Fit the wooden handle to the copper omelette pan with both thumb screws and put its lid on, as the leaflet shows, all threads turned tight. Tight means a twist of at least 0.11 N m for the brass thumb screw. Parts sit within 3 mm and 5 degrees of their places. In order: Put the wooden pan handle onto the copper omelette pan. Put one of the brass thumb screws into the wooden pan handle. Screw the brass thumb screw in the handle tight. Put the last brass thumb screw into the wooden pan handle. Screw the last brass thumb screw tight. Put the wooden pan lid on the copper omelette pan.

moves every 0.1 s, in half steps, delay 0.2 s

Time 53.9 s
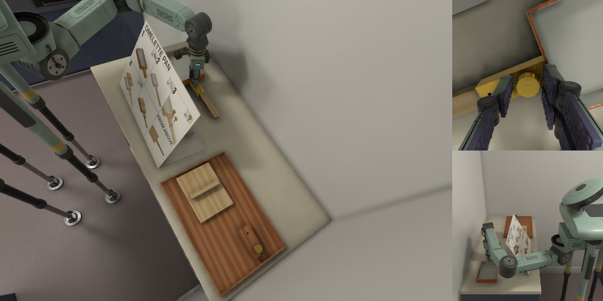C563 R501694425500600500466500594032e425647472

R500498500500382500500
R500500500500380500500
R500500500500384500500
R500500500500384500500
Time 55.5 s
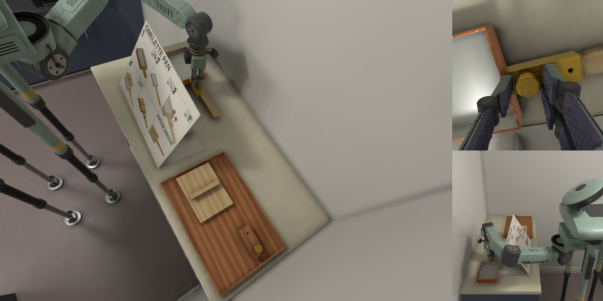C563 R501694425500600500550500414032e422628468

R500500500498384499500
R500500500500396500500e498506504
R500498500500412500500e500510504
R501502498500448500500
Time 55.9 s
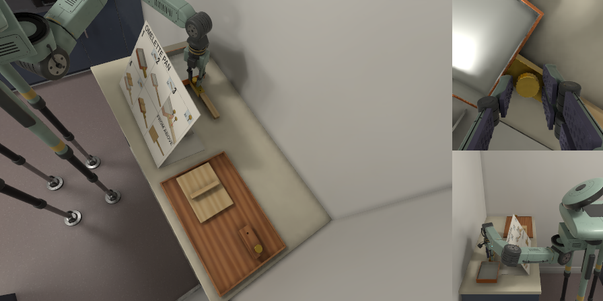C563 R501694425500600500597500476032e422628469

R500500500500480500500
hold
hold
R500500500500502500486
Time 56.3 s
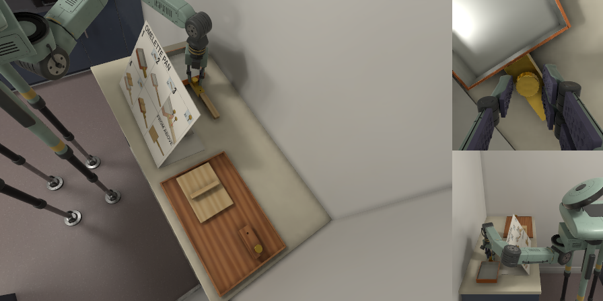C563 R501694425500600499600500500032e422629469

hold
hold
hold
hold
hold
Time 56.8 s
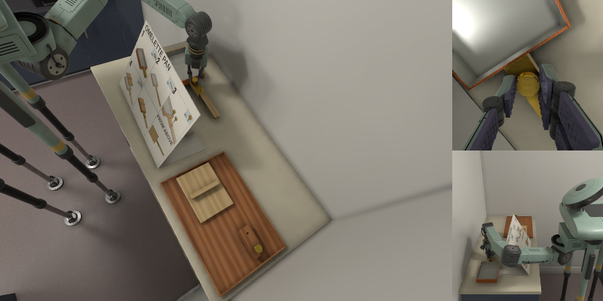C563 R501694425500600499600500499024e422629469

R500500500500506500492
R500500500500540500500
R500500500500580500500
R500500500500600500500
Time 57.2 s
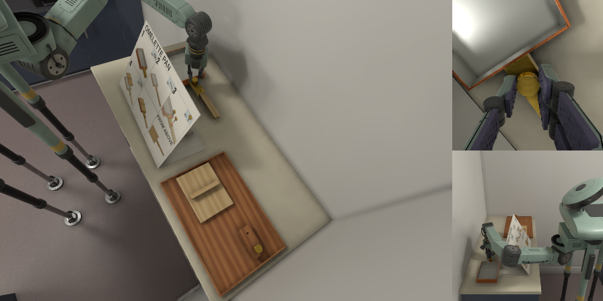C563 R501694425500600499600500495023e422630469

R500500500500606500504
R500500500500606500500
R502500501500606500500
R502500501500604500500e507526503
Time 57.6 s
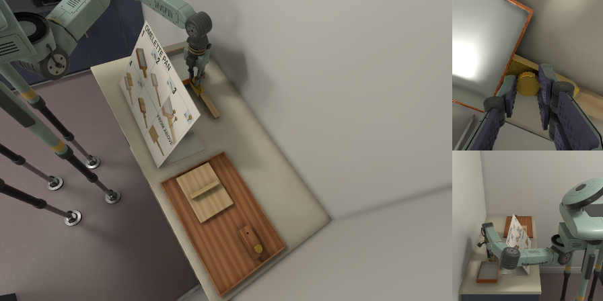C563 R501694425500600500573500431023e423634470

R500500500500608500500
R500500500500606500500
R500500500500606500500
R500500500500604500500
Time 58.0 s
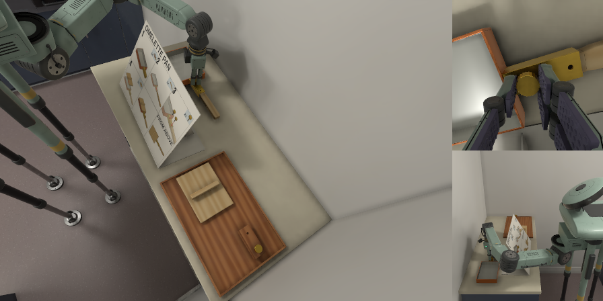C563 R501694425499600500506500400023e424639471

R501500498500606500500
R501500498500606500500
R501500498500606500500
R500500500500604500500
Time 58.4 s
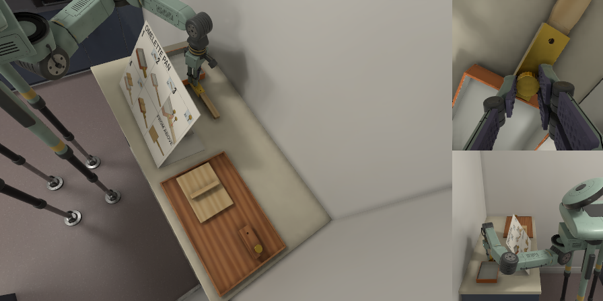C563 R501694425499600501436500423023e424642471

R498500499500606500500
R498500499500606500500
R500500500500606500500e504524502
R500500500500608500500
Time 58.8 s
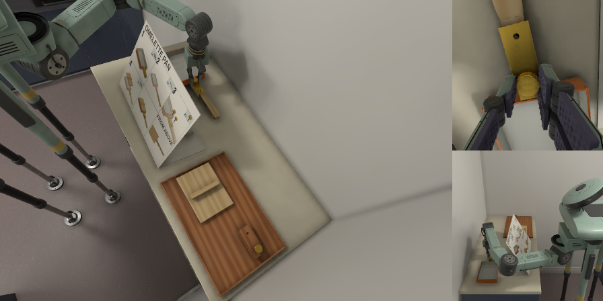C563 R501694425500600501401500487023e425645472

R500500500500604500500
R500500500500588500500
R500500500500570500500
R500500500500562500500e496482500
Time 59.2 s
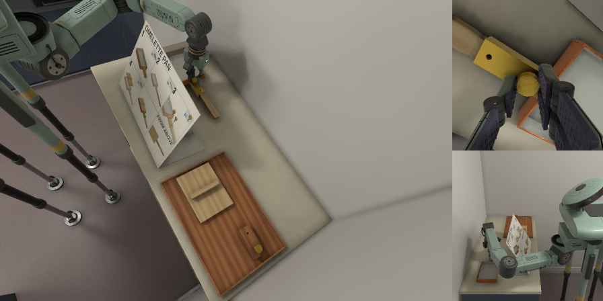C563 R501694425500600501418500557023e425649472

R500500500500560500500e496474498
R499500502500558500500
R499500502500556500500
R499500502500536500500
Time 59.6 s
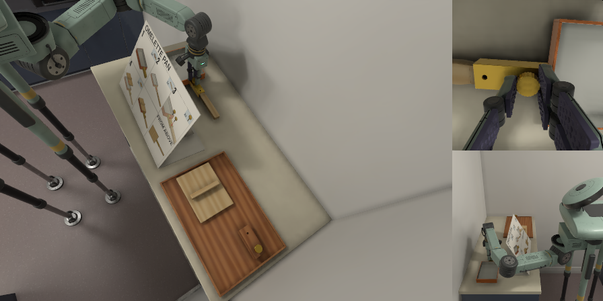C563 R501694425501600500450500587023e424646472

hold
hold
hold
R500500500500502500515
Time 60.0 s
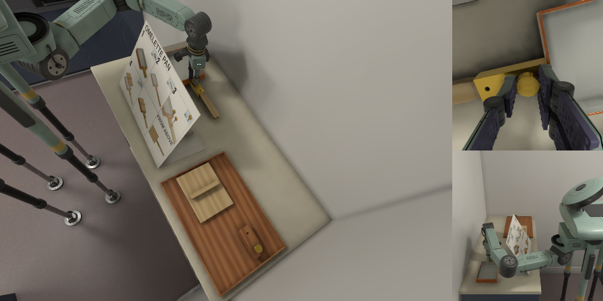C563 R501694425501600500469500595023e424647472

hold
hold
hold
hold
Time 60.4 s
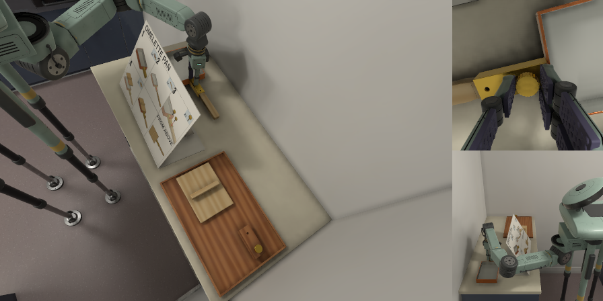C563 R501694425501600500470500595034e424647472

hold
R500490500
R500472500
R503446499
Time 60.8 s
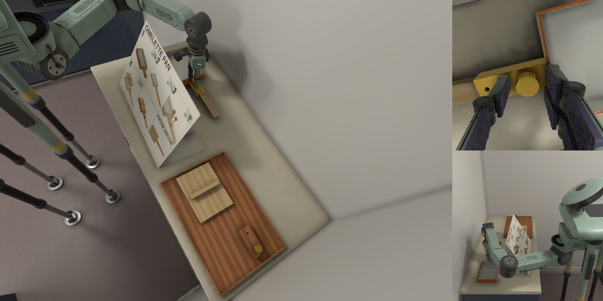C563 R501694425501600500470500595038e424646472

R507424494e503432484
R515418487500494500500e509420475
R522426481502482501500
R527440475500464500500
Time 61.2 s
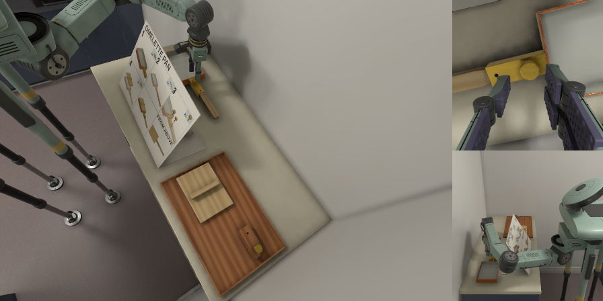C563 R503680424501600500469500595038e425635469

R533448471500442500500
R534450467500426500500
R536450468500420500500e537470457
R536450468500418500500e535472456
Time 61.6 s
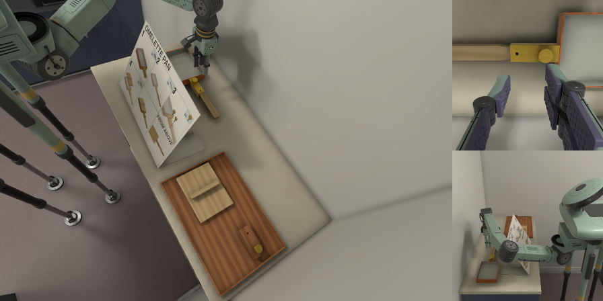C563 R509668418500600500436500577038e432626461

R534452467500420500500
R534450467500420500500
R534452469501418498500
R532456473501418498500
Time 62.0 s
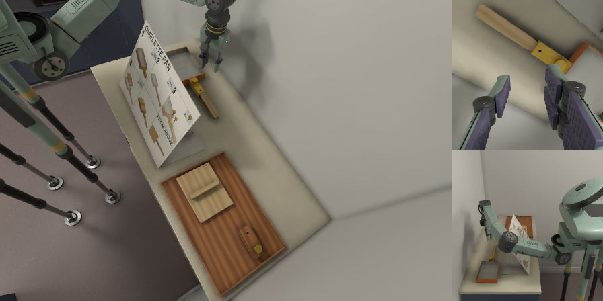C563 R516658411499600500404499529038e439619451

R529460474501418498500
R526466477500430500500
R522472481500450500500
R515476485500474500500
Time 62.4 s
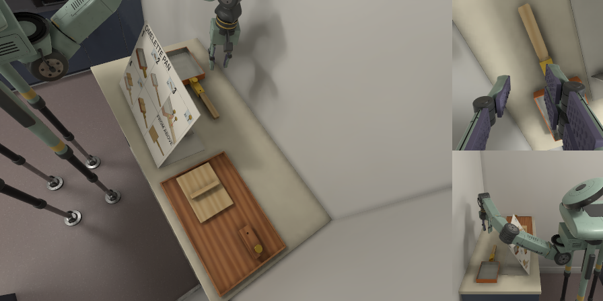C563 R523648406499600500405499469038e444614442

R512480488501490498500
R509486491
hold
hold
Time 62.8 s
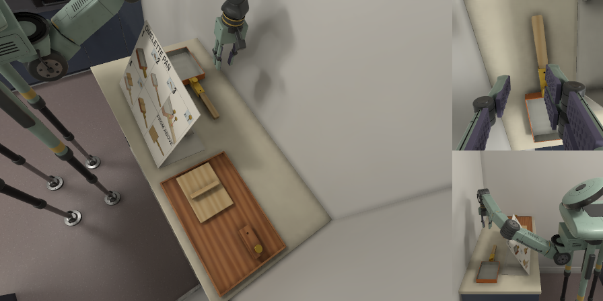C563 R525645403500600501407500462038e446612437

R500500500
hold
B500498498
B499494493
B498487486
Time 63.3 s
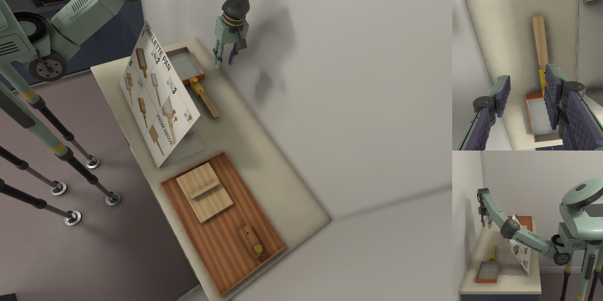C563 R525645403500600501407500462038e446612436

B497480478
B496473471
B495467465
B495463460
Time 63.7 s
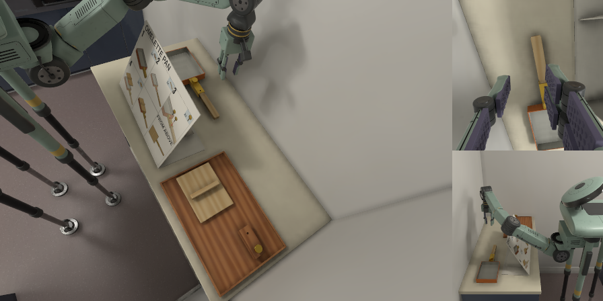C563 R531645386500600500405500468038e454612423

B494460456
B493459455
B493457454
B493459455
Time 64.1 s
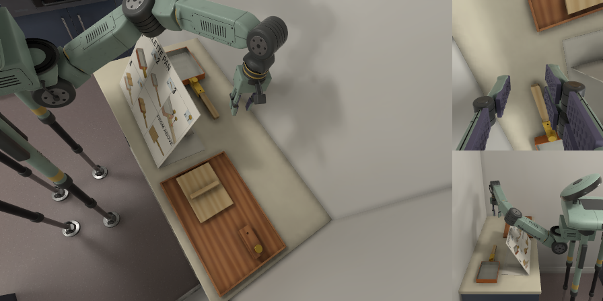C563 R541645347500600501402500480038e469612394

B494461457
B494465461
B495469465
B496474471
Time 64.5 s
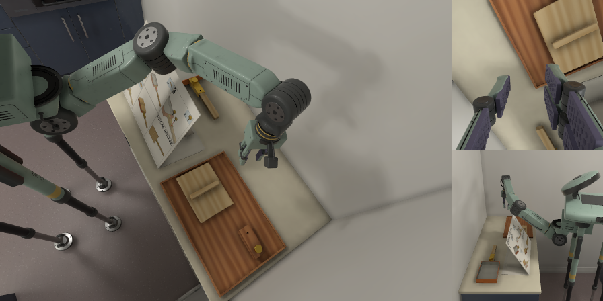C563 R545645307500600501400500492038e480612362

B498479478
B499487486
hold
hold
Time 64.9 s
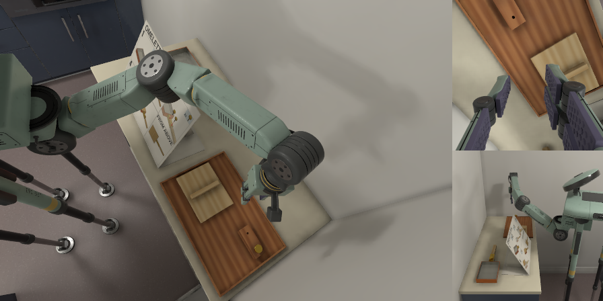C563 R546645285500600501400500499038e484612345

hold
hold
hold
hold
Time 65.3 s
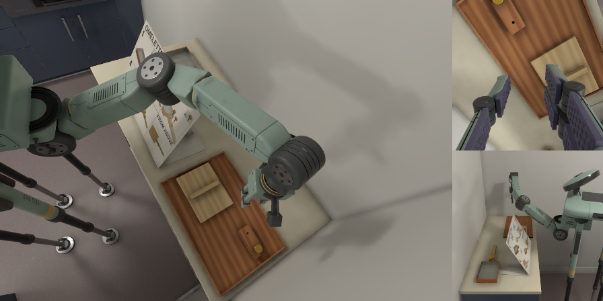C563 R546645285500600501400500499038e484612345

hold
R502504496500490500500
R504510490500474500500
R509518484500452500500
R513524481500432500500
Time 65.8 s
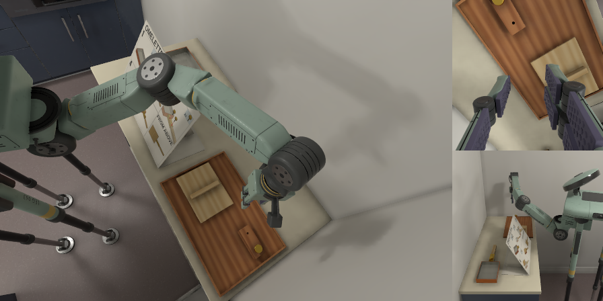C563 R546645285500600501400500494038e484612344

R515530477500422500500
R517536471500418500500
R520540467500418500500
R522542465500420500500
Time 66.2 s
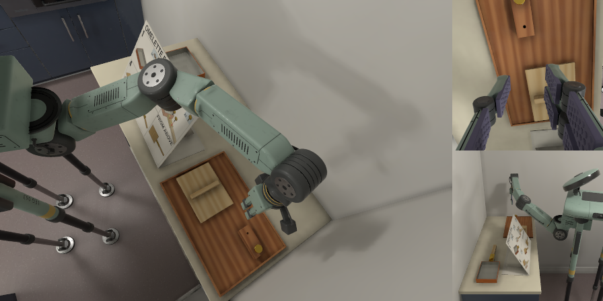C563 R549651280499600501415500448038e486613339

R522544463500418498500
R522544465500420498500
R520544465500420500500
R520546465500418500500
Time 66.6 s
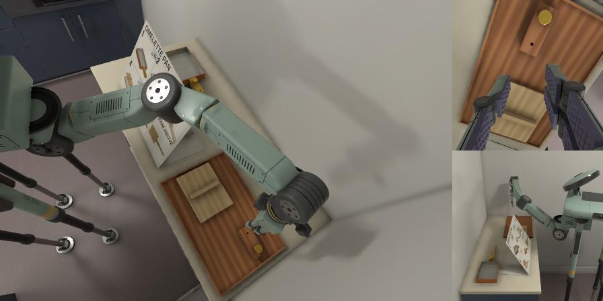C563 R553660273499600501457500409038e489617332

R520548465500418498500
R520546467500424498500
R519544469500440498500
R517544471500460500500
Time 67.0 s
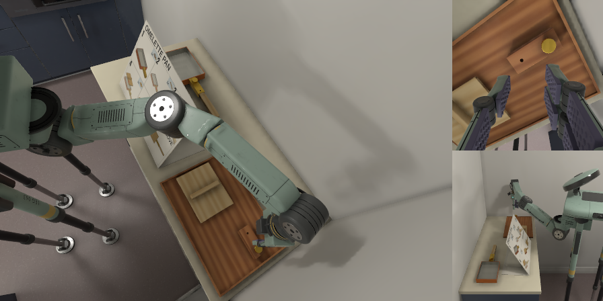C563 R558670265499600500520501402038e491622324

R515546475500482500500
R513550477
R511542484
R506530492
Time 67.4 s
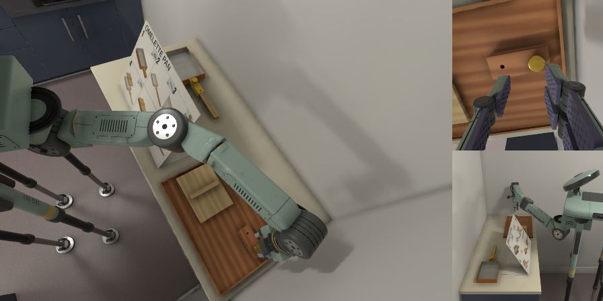C563 R561679260499600500538501408038e493628317

hold
R500504500
R500500500
hold
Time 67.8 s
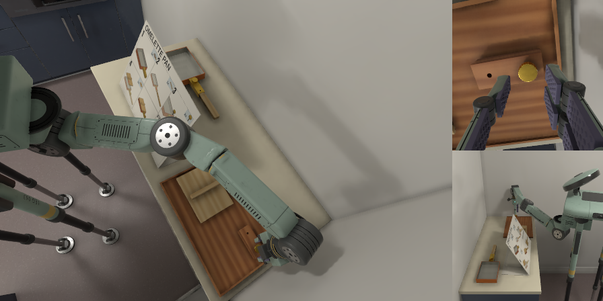C563 R562684258499600500538501407038e493630316

R500502500
R500512500
R500524500500500498500
R500534500
R502536502
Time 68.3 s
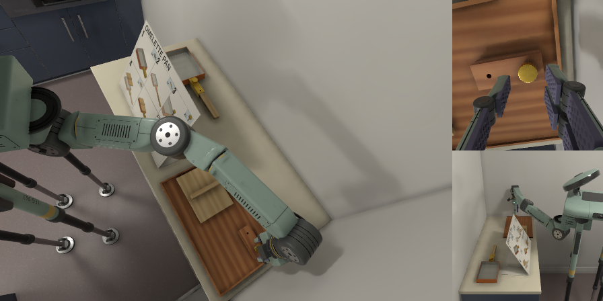C563 R562685258499600500538500407038e494631317

R502530500
R500520500
hold
hold
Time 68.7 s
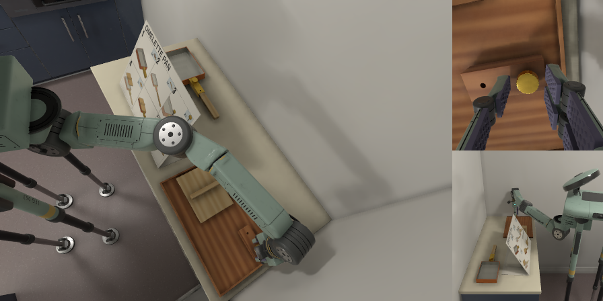C563 R562692258500600500538500407038e494633318

hold
R500500500498500500482
hold
hold
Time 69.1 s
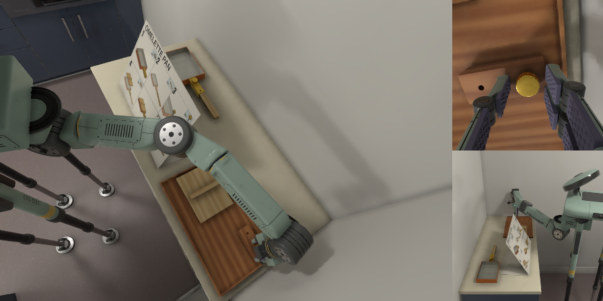C563 R562693258500600500538500407037e494633319

hold
hold
hold
R500500500500500500495
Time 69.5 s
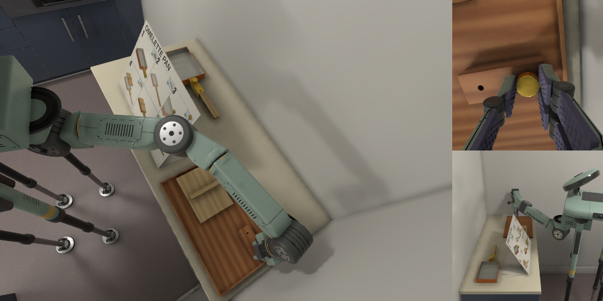C563 R562693258500600499538499407024e494633319

hold
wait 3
R500482500
R500462500
R500440500
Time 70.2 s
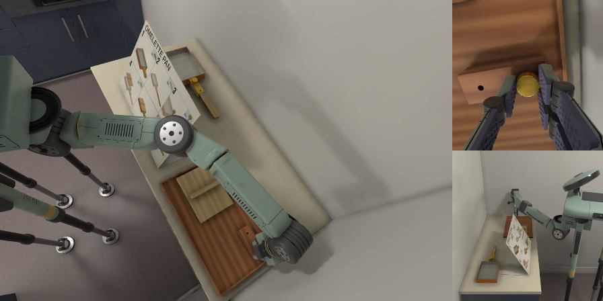C563 R562693258500600499538500407023e494632319

R498430500
R492420506502492500500
R483414515502482500500
R473410531500464500500
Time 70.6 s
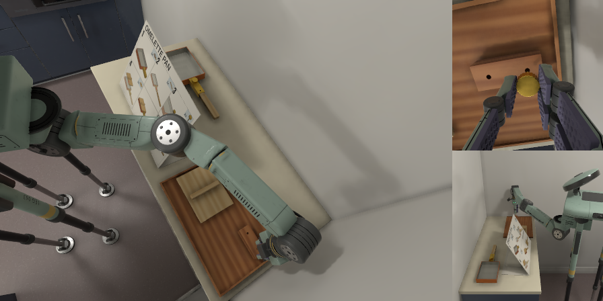C563 R562680259500600499538499408023e492627317

R462408540500448500500
R456412544500440500500e479450559
R456418542500442502500e483466553
R464432536500456502500e490482542
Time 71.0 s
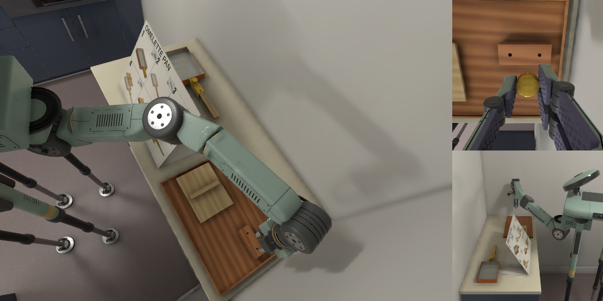C563 R555661265501600500563499422023e488615326

R469444531500470502500e493486530
R479464519
R487478513
R494490506
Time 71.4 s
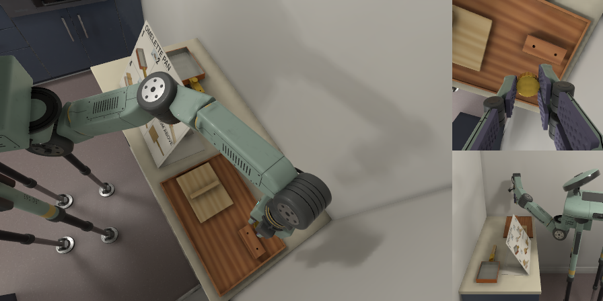C563 R548647272501600500582499443023e486612334

hold
hold
hold
B500502501
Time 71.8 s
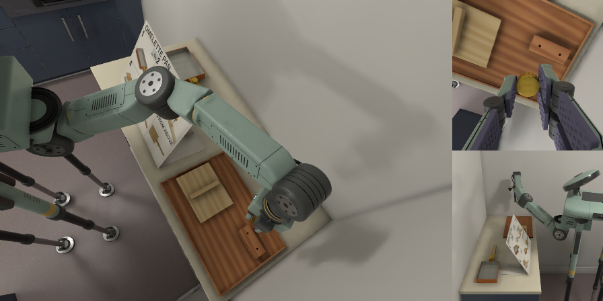C563 R547646273500600500582499443023e485611334

R500500500500498500500 B500506505
B501512510
B501518515
B502524520
B501529524
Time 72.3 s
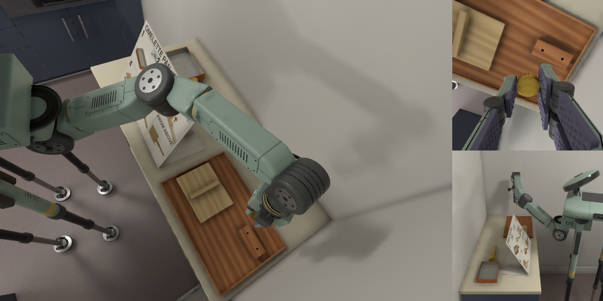C563 R547646280500600500584500445023e484611342

B502534529
B501537532
B502541535
B502542536
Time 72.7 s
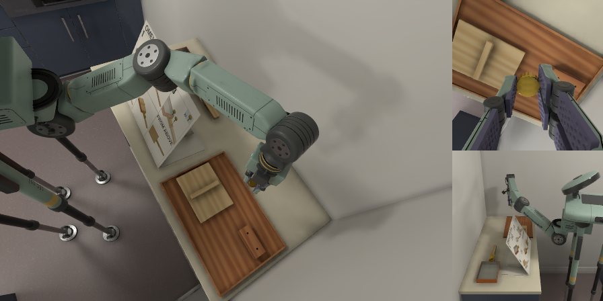C563 R546646306500600500587500451023e478611365

B502543537
B501543537
B501543536
B502541535
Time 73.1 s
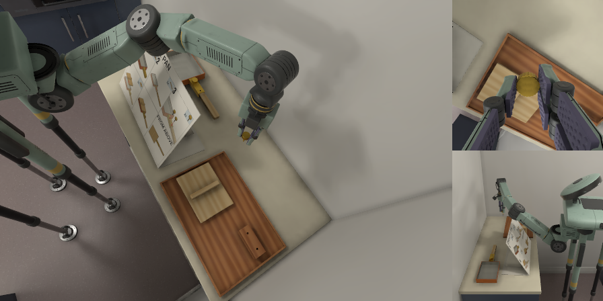C563 R541646343500600500592499461023e467611395

B502539533
B502535530
B501530525
B501525522
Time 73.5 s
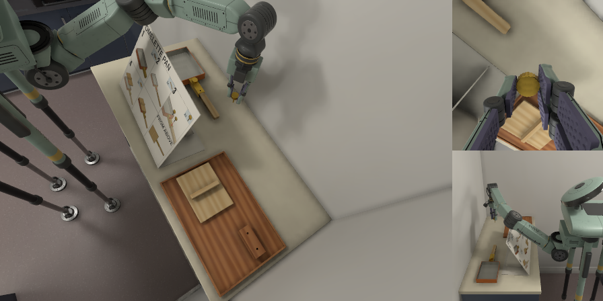C563 R531646381501600499596499471023e454611421

B501520517
B501514512
B500508506
hold
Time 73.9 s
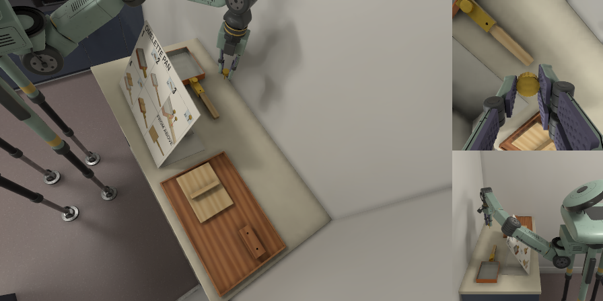C563 R525646399501600500597499476023e446611434

hold
hold
hold
hold
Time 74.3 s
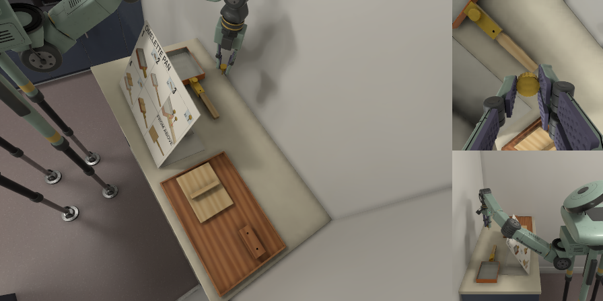C563 R525646399500600500597500476023e446611435

hold
hold
R491516507500494500500e495510522
R480534515500484500500e489520545
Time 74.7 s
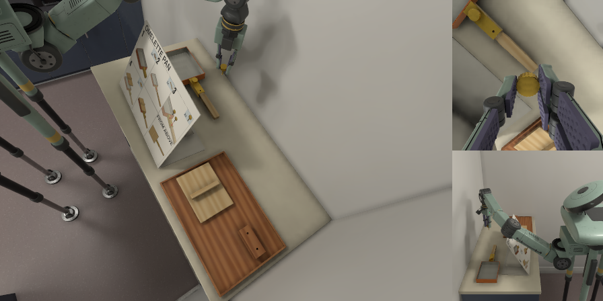C563 R525646400500600500597500476023e446611435

R467556527500470500500e479524569
R457574534499458502500e471536581
R450588540499450502500e466538583
R451592544499450502500e458532578
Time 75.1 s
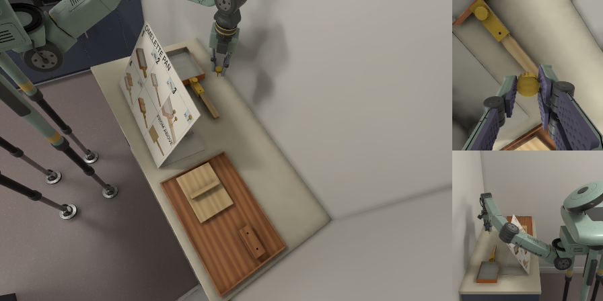C563 R519656404501600501600499495023e442616448

R455588539498462499500e461526566
R461588535500476500500e465528555
R474580526499488502500
R487568514499496502500
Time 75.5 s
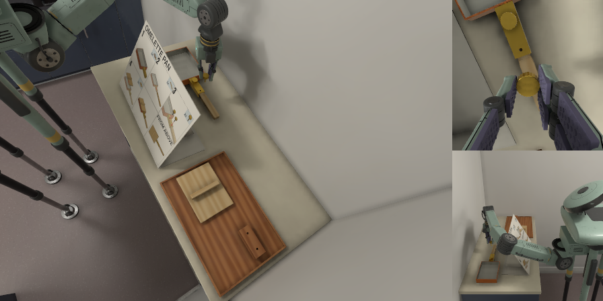C563 R509675412501600501597499523023e433622462

R496548505
R497530501
hold
R500504500
